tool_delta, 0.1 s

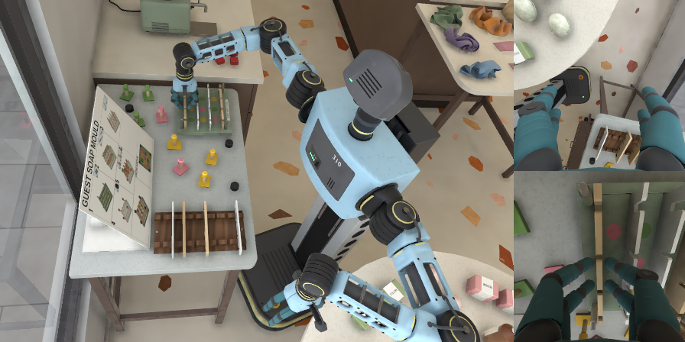R -96 1116 1062, 1 100 1, 99 -1 10, 13, tips 19 -15 131, 19 15 131, -19 15 131, -19 -15 131. L 249 981 287, 0 100 0, -93 0 -37, 112, tips 19 66 131, 19 -66 131, -19 -66 131, -19 66 131. Base. Camera 2031, 13 81 57, 99 -16 0

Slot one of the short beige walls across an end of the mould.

R499500494500500500503t500500500i500502500m500501500r500499500 L500500500500500500500 B500500500
